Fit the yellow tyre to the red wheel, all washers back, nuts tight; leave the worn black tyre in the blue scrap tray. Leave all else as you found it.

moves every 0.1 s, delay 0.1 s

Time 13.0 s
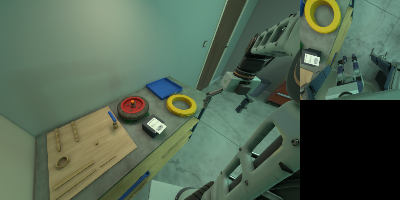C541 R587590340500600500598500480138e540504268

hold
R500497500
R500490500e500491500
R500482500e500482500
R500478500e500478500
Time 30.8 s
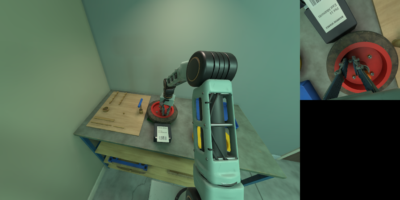C541 R531652388500600500411500545019e539529318

R500500500500557501500
R500499500500556500500e479501499
R500500500500556500500
R499500501500555500500
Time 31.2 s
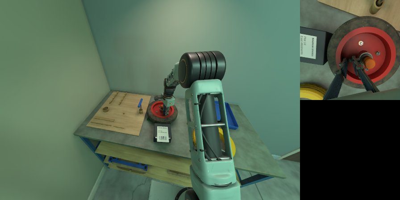C541 R531652388500600500474500597019e531529318

R500500500500555500500
R500500500500556500500
R500501500500555500500e481504500
R500500500500555500500
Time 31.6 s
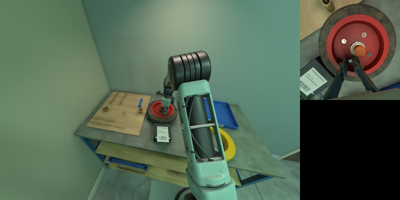C541 R531652388500600500554500584019e524530318

R500500500500556500500
R501500500500556500500
R500500500501556500500e481507499
R500500500501556500500
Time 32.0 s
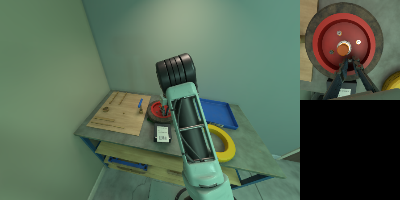C541 R531652389500600500599500517019e517533318

R500500499500555501500
R500500500500555501500e481509500
R500500500500555500500
R499501500500555500500
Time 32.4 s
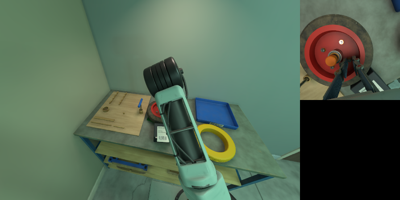C541 R531652388500600500578500438019e508536317

R500501500500556500500
R501500500500557500500
R500500500501556500500e482512499
R500500500501555500500
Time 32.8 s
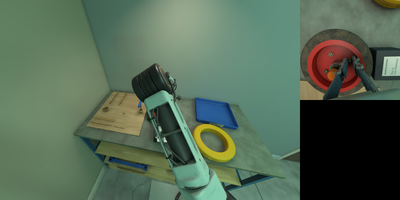C541 R531652389500600500506500400019e502540318

R500501500500556500500
R500500500500556500500e485515501
R500500500500556500500
R500500500500556500500
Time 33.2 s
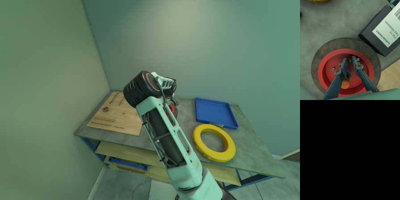C541 R531652389500600500431500428019e495546318

R500500500501556500500e487514500
R500500500501552500500
R500501499500533500500
R501501500500512500500
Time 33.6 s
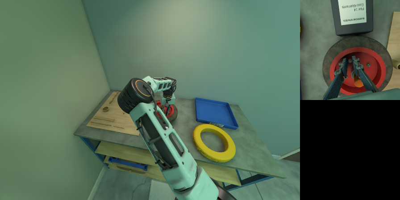C541 R531652389500600500400500501019e489551318

hold
hold
R499499500500498500495
R500500500500494500481
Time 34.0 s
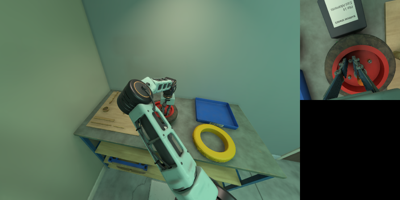C541 R531652389500600500401500512019e489552318

R500500500500475500500e504495500
R500500500499456500500
R500500500499447500500
R500500500500444500500e512486500
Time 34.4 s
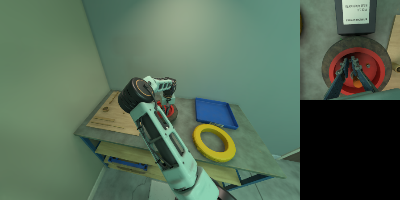C541 R531652389500600500403500476012e491550318

R500500499500444500500
R500500499500444500500
R500500499499445500500
R500500499499443500500e515489500
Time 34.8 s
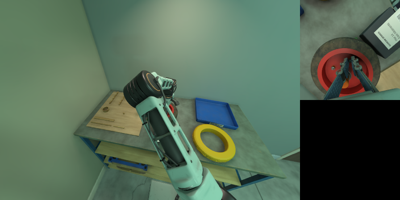C541 R531652389500600501452501412012e497544318

R500500499499444500500
R500500499499445500500
R500500499499445500500
R500500499499444499500e515491500
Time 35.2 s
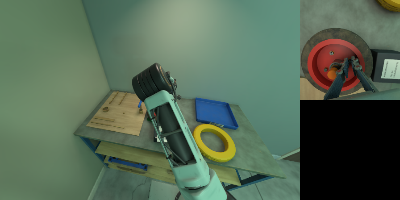C541 R531652389500600501533501406012e504539317

R500500498499444499500
R500500498499444499500
R500500498499444500500
R500500498499444500500e516494501
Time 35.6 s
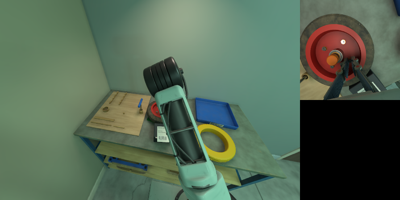C541 R531652389500600501592500461012e511534317

R500500498499444499500
R500500498499445499500
R500500498499445499500
R501500498499444499500
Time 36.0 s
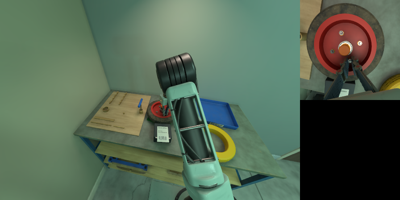C541 R531652389500600501591500543012e519532317

R501500498499444499500
R501500498499444499500e515497501
R501500499499445500500
R501500499499444499500
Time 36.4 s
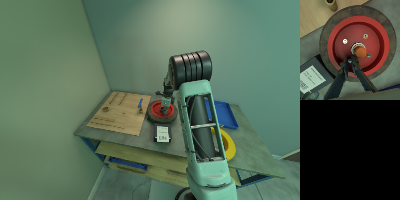C541 R531652389500600501529499596012e526530318

R501500499500444499500
R501500499500444500500e515499501
R501500499499445500500
R501500499499445499500
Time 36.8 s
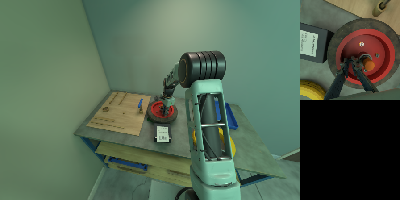C541 R531652389500600501448499585012e534529318

R501500499500445499500
R500501499500448500500
R500500500500468500500
R500500500500489500500
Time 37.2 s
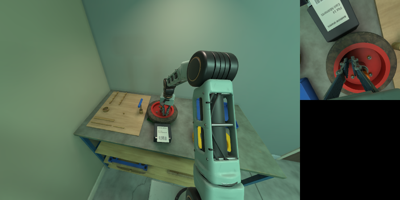C541 R531652389500600501402500521012e541529318

hold
hold
R500500500500501500510
R500500500500505500506
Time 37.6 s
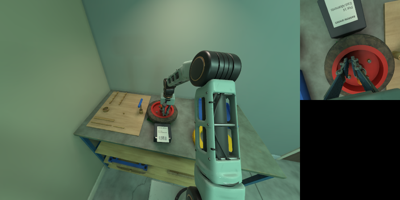C541 R531652389500600501401500511012e542529318

R500500500500525500500
R500500500500545500500
R500500500500554500500
R500500500500556500500
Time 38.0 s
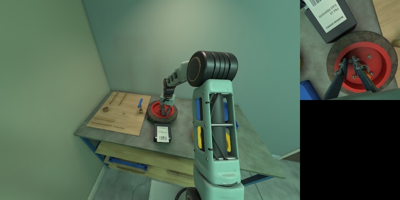C541 R531652388500600500411500545018e539529318

R500500500500556500500
R500500500500555500500
R500500500500555500500
R500500500500556500500
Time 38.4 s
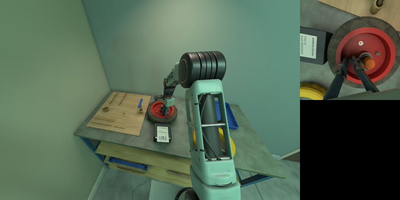C541 R531652388500600500473500596018e532529318

R500500500500557500500e480503499
R500500500500556501500
R500500500501555500500
R501500500500555500500
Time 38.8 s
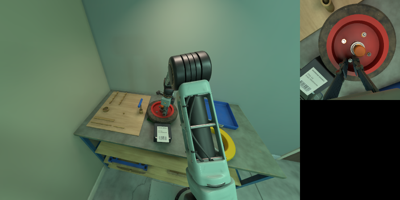C541 R531652389500600500554500584018e525530318

R499500500500556500500e480505500
R500500500500556500500
R500501500500556500500
R500501500500555500500
